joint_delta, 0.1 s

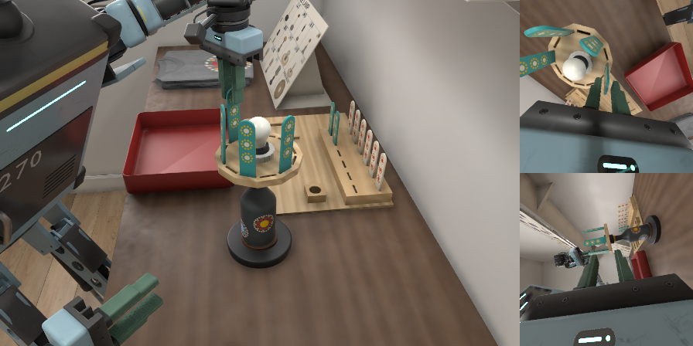R joints 76 77 -71 122 3 30 -26, 434 -174 230, 28 96 -1, 0 -1 -100, 30. L joints 143 46 -87 118 116 -99 -40, 397 186 337, 0 0 -100, -91 42 0, 18. Torso joints 401. Base. Camera 698 -452 695, -29 74 -61, 93 36 -1

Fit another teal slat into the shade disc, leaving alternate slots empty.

R500499500500499499501500 L522493520465527466492500 B500500500
